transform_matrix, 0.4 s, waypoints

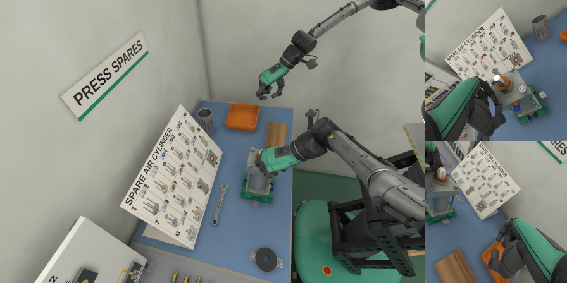R 480 -226 230, -1 1 -100, 90 43 0, 8, tips 17 30 106, 18 64 108, 6 44 74, -10 40 66, -21 39 60. L 444 79 181, 1 0 -100, -100 -9 -1, 3, tips 22 -33 107, 18 -59 109, 6 -44 65, -10 -40 58, -21 -40 52. Base. Camera 475 452 729, 25 -63 -74, -96 -26 -10
right matrix: -0.427 0.904 -0.006 0.480 0.904 0.427 0.008 -0.226 0.010 -0.002 -1.000 0.230; gripper: 0.008; thumb: 0.017 0.030 0.106; index: 0.018 0.064 0.108; middle: 0.006 0.044 0.074; ring: -0.010 0.040 0.066; little: -0.021 0.039 0.060
left matrix: 0.086 -0.996 0.011 0.444 -0.996 -0.086 -0.002 0.079 0.003 -0.011 -1.000 0.181; gripper: 0.003; thumb: 0.022 -0.033 0.107; index: 0.018 -0.059 0.109; middle: 0.006 -0.044 0.065; ring: -0.010 -0.040 0.058; little: -0.021 -0.040 0.052
base: 0.000 0.000 0.000

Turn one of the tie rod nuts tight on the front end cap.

right matrix: -0.427 0.904 -0.007 0.481 0.904 0.427 0.009 -0.227 0.011 -0.002 -1.000 0.230; thumb: 0.017 0.031 0.106; index: 0.017 0.063 0.108; middle: 0.006 0.043 0.073; little: -0.021 0.039 0.059
left matrix: 0.089 -0.996 0.008 0.445 -0.996 -0.089 -0.002 0.077 0.003 -0.008 -1.000 0.181; gripper: 0.011; thumb: 0.021 -0.028 0.107; index: 0.018 -0.065 0.108; middle: 0.006 -0.043 0.068; ring: -0.009 -0.040 0.060; little: -0.021 -0.040 0.054
